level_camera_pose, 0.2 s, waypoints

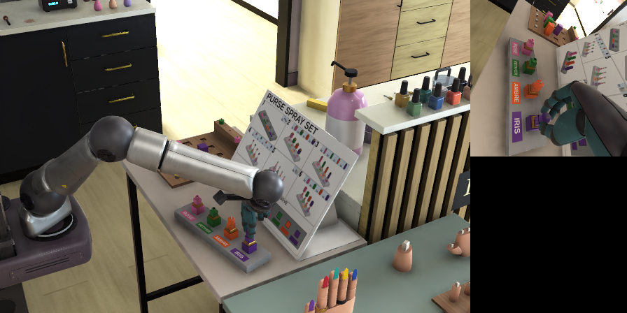R 43 946 1215, 0 100 0, -13 0 99, 10, tips 15 35 124, 23 61 125, 6 59 125, -10 41 57, -22 41 52. Base. Camera 1033, 0 51 86, 100 -1 0
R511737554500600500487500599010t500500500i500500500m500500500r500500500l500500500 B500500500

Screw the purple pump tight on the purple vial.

R511737554500600500541500591000t502518494i498491497m500492496r499501499l500501499
